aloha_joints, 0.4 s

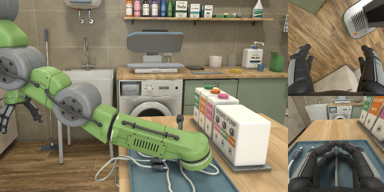R joints 93 24 23 29 108 -121 24, 283 -661 32, 92 17 -34, 18 -98 -1, 0, tips 18 -5 145, 18 5 145, -18 13 146, -18 -12 146. L joints -40 -4 37 85 107 162 116, 385 -57 36, 0 0 -100, -86 51 0, 126, tips 18 74 147, 18 -74 147, -18 -74 147, -18 74 147. Torso joints 761. Base. Camera -502 -624 400, 96 7 -26, 8 -100 1
[-0.692, -0.073, 0.644, 1.484, 1.873, 2.834, 2.023, 1.00, 0.018, 0.074, 0.147, 0.018, -0.074, 0.147, -0.018, -0.074, 0.147, -0.018, 0.074, 0.147, 1.629, 0.425, 0.408, 0.499, 1.893, -2.112, 0.417, 0.00, 0.018, -0.005, 0.145, 0.018, 0.005, 0.145, -0.018, 0.013, 0.146, -0.018, -0.012, 0.146, 0.761, 0.000, 0.000, 0.000]

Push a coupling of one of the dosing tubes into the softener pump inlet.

[-0.691, -0.074, 0.644, 1.485, 1.874, 2.834, 2.022, 1.00, 0.018, 0.074, 0.147, 0.018, -0.074, 0.147, -0.018, -0.074, 0.147, -0.018, 0.074, 0.147, 1.623, 0.335, 0.519, 0.558, 1.923, -2.129, 0.512, 0.00, 0.018, 0.010, 0.136, 0.018, -0.019, 0.131, -0.018, -0.015, 0.131, -0.018, 0.015, 0.131, 0.761, 0.000, 0.000, 0.000]
